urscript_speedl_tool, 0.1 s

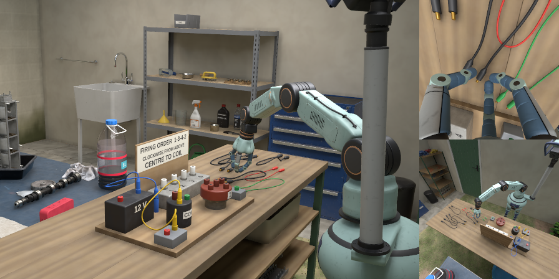R 145 583 1876, -15 98 15, 58 21 -78, 19, tips 0 -34 146, 8 4 147, -9 5 147. Base. Camera 1491, 1 24 97, 100 -3 0

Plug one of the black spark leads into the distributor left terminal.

speedl(in_tool([0.005, 0.001, 0.018, 0.00, 0.00, 0.00]), a=5)
rq_move(220)
set_thumb([0.000, 0.000, 0.000])
set_index([0.000, 0.000, 0.000])
set_middle([0.000, 0.000, 0.000])
set_base([0.000, 0.000, 0.00])
